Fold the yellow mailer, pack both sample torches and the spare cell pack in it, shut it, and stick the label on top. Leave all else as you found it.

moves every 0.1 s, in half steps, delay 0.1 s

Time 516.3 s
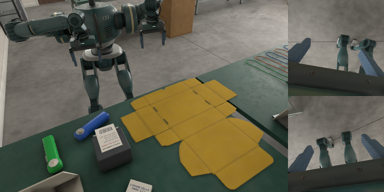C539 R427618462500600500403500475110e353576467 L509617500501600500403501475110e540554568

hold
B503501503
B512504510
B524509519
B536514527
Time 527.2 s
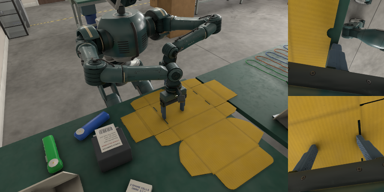C539 R529658408504600492412500452089e452596404 L526660465495599509452490587000e588592504

R498538501 L509498483
L507494488
L505486488498500501500
L507480488
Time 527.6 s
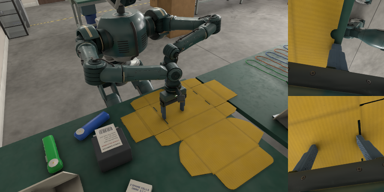C539 R529658408505600491412500452089e452596404 L527659463495599510452489587000e587593503

L508478485
L508480485
L509480483
L509478483
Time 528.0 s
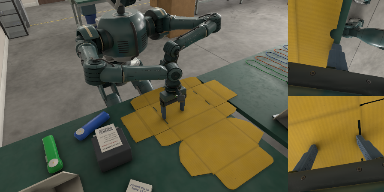C539 R529658408505600491412500452089e452596404 L527656463495599511452488587000e587591504

L511478480
L511478480
L511480480
L512482478
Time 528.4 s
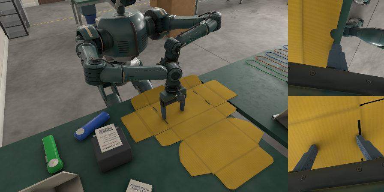C539 R529658408505600491412500452089e452596404 L528652462495599511452488587000e587589504

L512484478
L511486480493500498510
L507480488485500492500
L503478495476498489528
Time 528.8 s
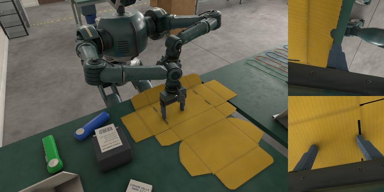C539 R529658408505600491412500452089e452596404 L529648460496600509453490587002e587588504

L503492495475498487500
L503510495478500490529
L506520492481500491500e502494506
L509528487483500491530
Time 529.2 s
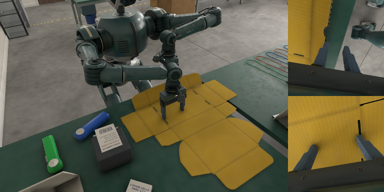C539 R529658408505599491412500452089e452596404 L528646461504600492452508587036e588584507

L509536483483500491500
L508536485485500492518
L514534477488500493500
L521530465491500497500
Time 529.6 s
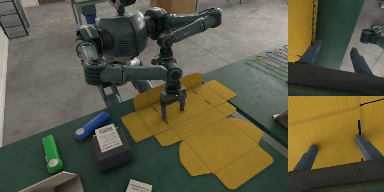C539 R529658408505600491412500452089e452596404 L529652459511597480453523585068e587585506

L522514462
L525504463507500502506
L535490462
L543478470505498503509
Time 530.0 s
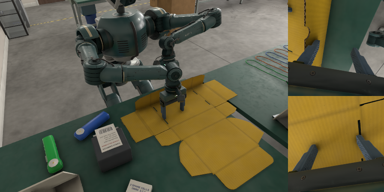C539 R529658408505600491412500452089e452596404 L533651452513596476455527585072e588585506

R498538501 L559468474503498503500
L571472472504498501512
L577482464507498502500e510494526
L573490459510498505509e507498515
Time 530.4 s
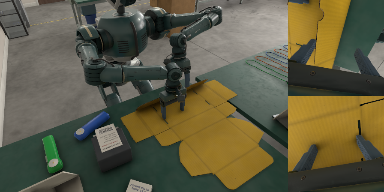C539 R529658408505600492412500452089e452596404 L545645447511597480453523585092e590585512

L560504455517500509500e495508485
L546520453525500513500e486516460
L532536455527500515500
L526546461527500515500
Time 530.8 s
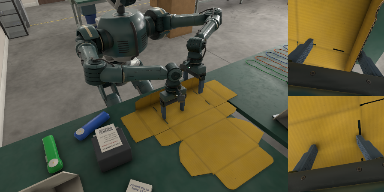C539 R529658408505600492412500452089e452596404 L557647438502600495452505587099e589586509

L517550472522500510500
R498534501502500501492 L511552480512500507500
R500510500 L507552489505500503500
R497480497502500501474 L507554494
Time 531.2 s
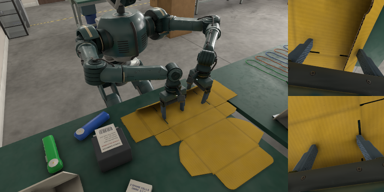C539 R529658408504600492412500452088e452596404 L559655434493599511453487587102e585592499

R485454477501500502500 L506546492
R474442456501500504473
R461462434502500506500 L507542494
R451482421502500508473 L507540494489498493508
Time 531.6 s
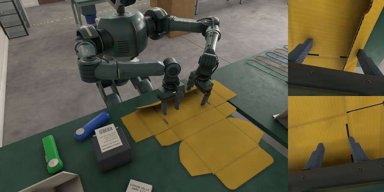C539 R524649402502600493412499452051e449592403 L559656434491599515453483587102e584594497

R446490416504500507500 L507540494
R446492416502500508472
R446492416502500508500
R449492419503500510480
